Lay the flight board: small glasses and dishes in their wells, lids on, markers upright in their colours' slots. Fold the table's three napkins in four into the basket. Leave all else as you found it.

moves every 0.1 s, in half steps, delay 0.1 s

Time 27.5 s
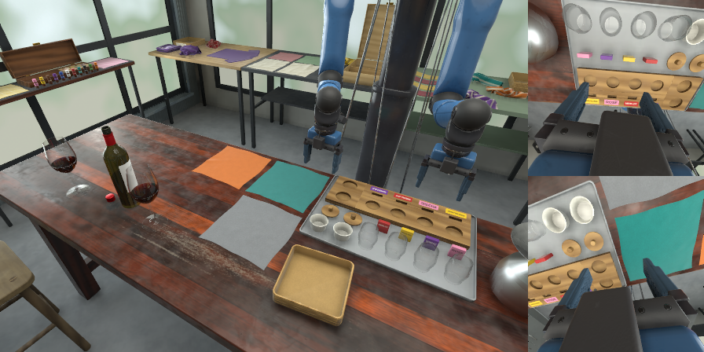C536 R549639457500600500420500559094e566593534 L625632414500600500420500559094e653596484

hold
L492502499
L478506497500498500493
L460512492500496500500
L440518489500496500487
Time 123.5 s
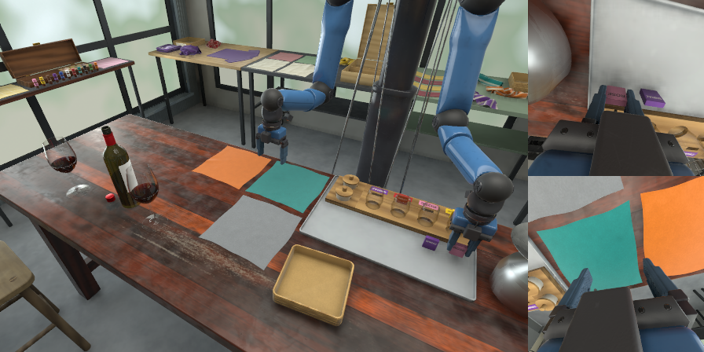C536 R509651489500600500420500559094e561608548 L643670393500600500414500551035e654607472

L501438502
L501436502500500500500
L500438507
L500442517
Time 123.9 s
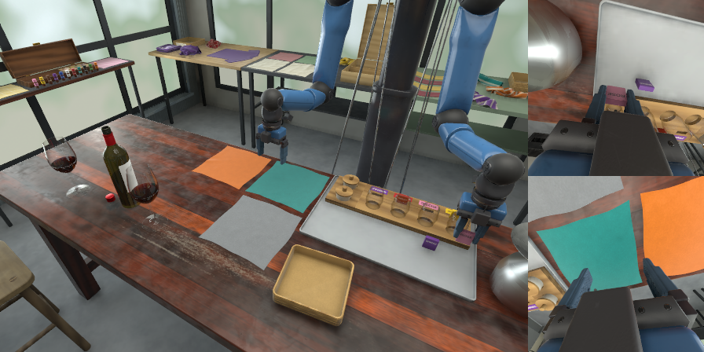C536 R509651490500600500420500559094e561608548 L643656394500600500414501551035e654607472

L500458540
L499476566
L499490580
L500496584
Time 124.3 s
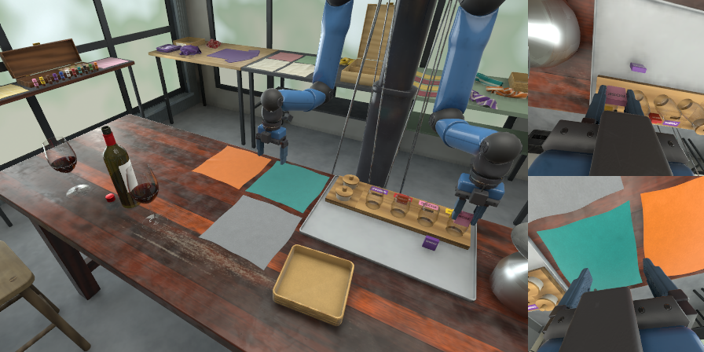C536 R509651489500600500420500559094e561608548 L642648404500600500414501551035e655608479

L500500587
L500502587
L500502584
L501502582
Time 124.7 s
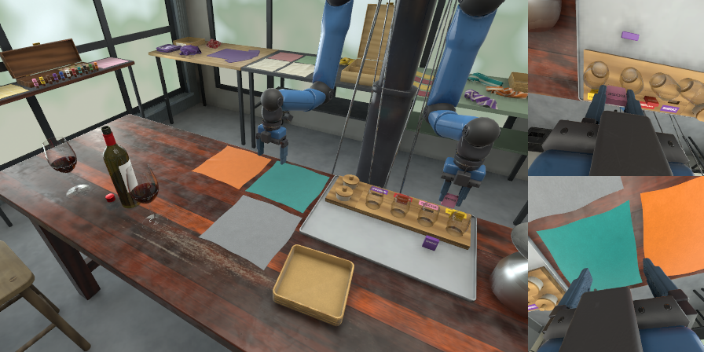C536 R509651490500600500420500559094e561608548 L642648424501600500414501551035e658609497

L500506574
L501514562
L500528537
L499540516
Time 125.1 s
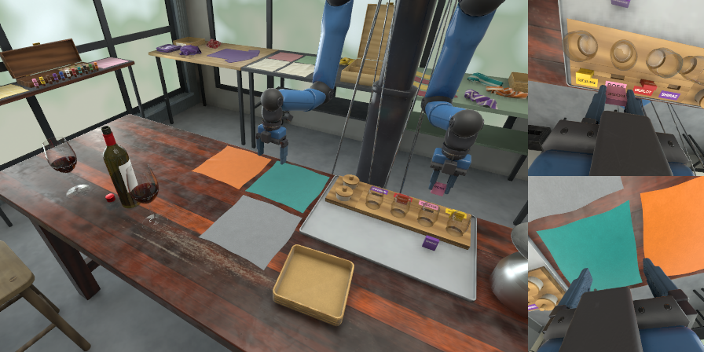C536 R509651490500600500420500559094e561608548 L642650438501600500414501551035e662608513

L499546506
L500548500
L500546500
L500544500
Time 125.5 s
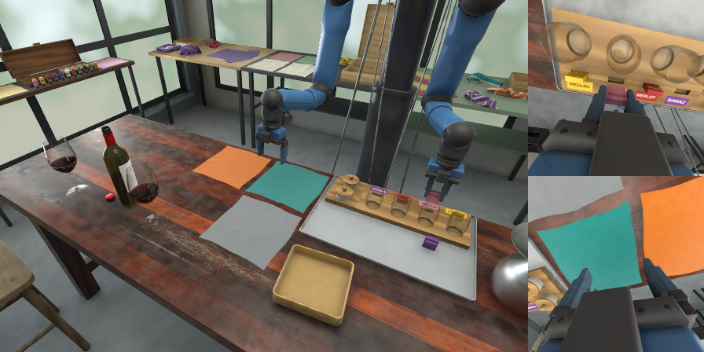C536 R509651489500600500420500559094e561608548 L642661439501600500414500551035e663607516

L501538502
L501530502
L500516500
hold
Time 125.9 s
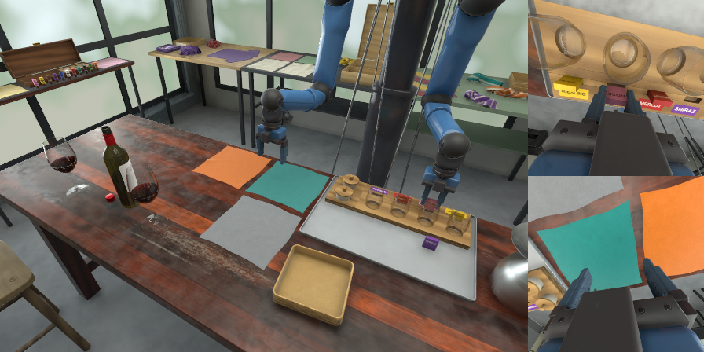C536 R509651490500600500420500559094e561608548 L642668440500600500414500551035e664607517

hold
hold
L500500500
L500504500
L500506500
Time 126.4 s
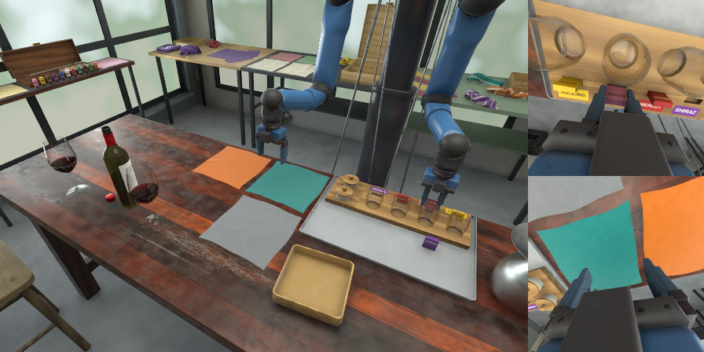C536 R509651490500600500420500559094e561608548 L642669439500600500414500551035e664607516

L500506500
L500506500
L500508500
L500508500
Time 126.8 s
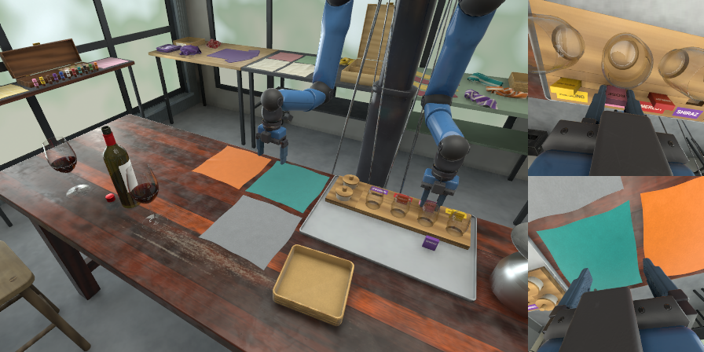C536 R509651489500600500420500559094e561608548 L642670439500600500414500551035e664607516

L500506500
L501506502
L501508502
L500508500
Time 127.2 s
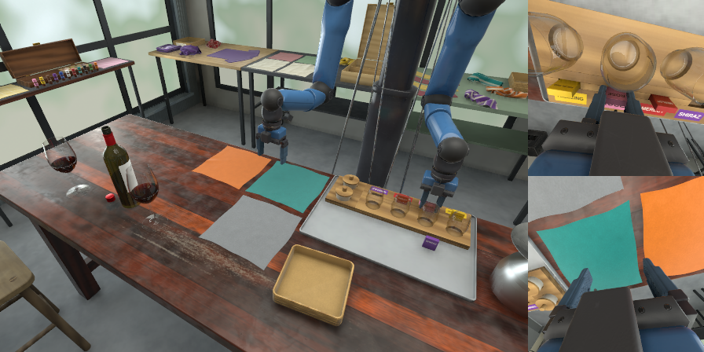C536 R509651489500600500420500559094e561608548 L642672440500600500414500551035e663607516

L500500500
hold
hold
hold
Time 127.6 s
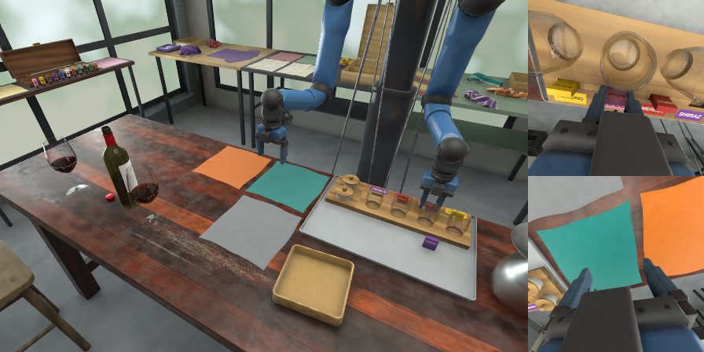C536 R509651490500600500420500559094e561608548 L642672440500600500414500551035e664607516

hold
hold
L500500500500500500513
hold
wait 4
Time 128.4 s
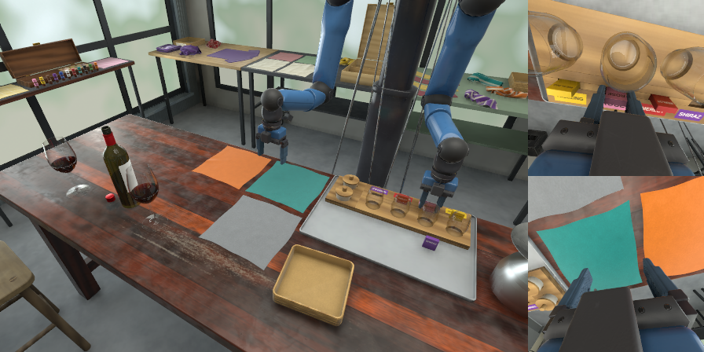C536 R509651489500600500420500559094e561608548 L642672440500600500414500551046e663607516

hold
hold
L500486500
L500470500
L500454500
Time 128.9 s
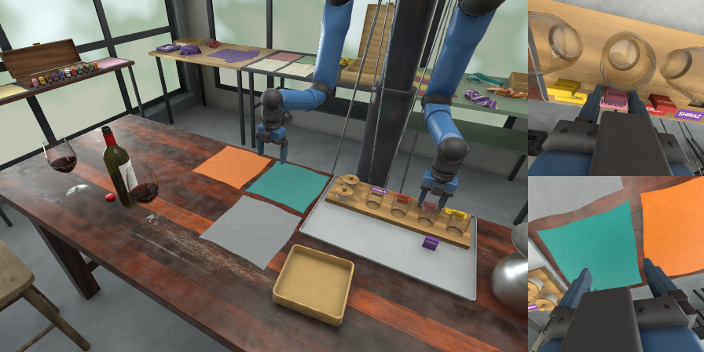C536 R509651489500600500420500559094e561608548 L642671440500600500414500551048e664607516

L500442500
L500436500
L498438494
L490452473
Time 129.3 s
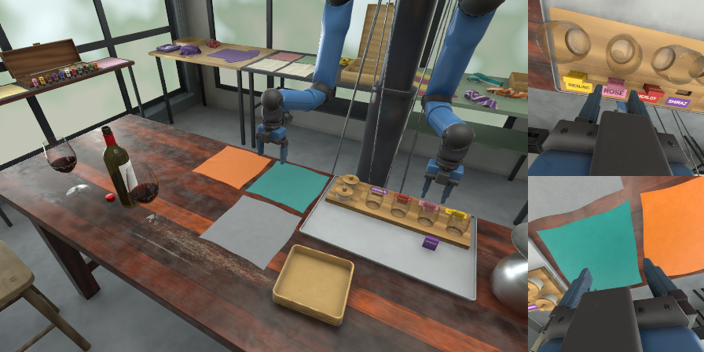C536 R509651490500600500420500559094e561608548 L642659440500600500414500551048e664607516

L480468450
L472484431
L467496422
L468502419
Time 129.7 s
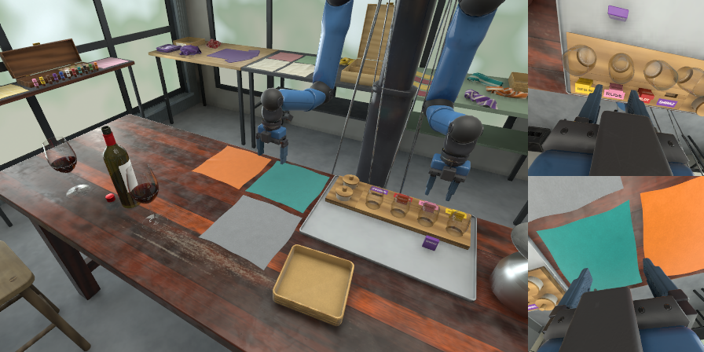C536 R509651490500600500420500559094e561608548 L638651430500600500414500551048e660609505

L468502419
L470502423
L472506429
L477518445
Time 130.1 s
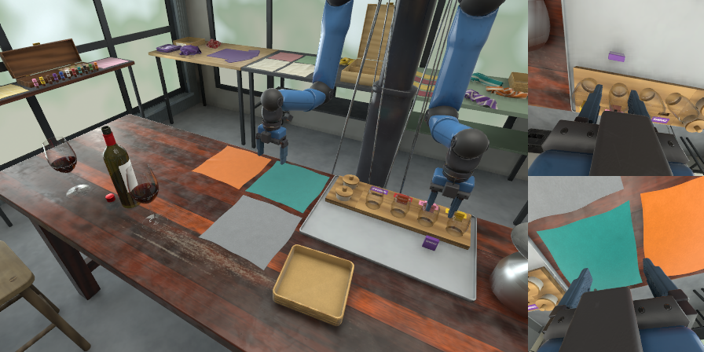C536 R509651489500600500420500559094e561608548 L631652412501600501414500551048e655609486

L486528463
L493536480
L496540491
L499542498
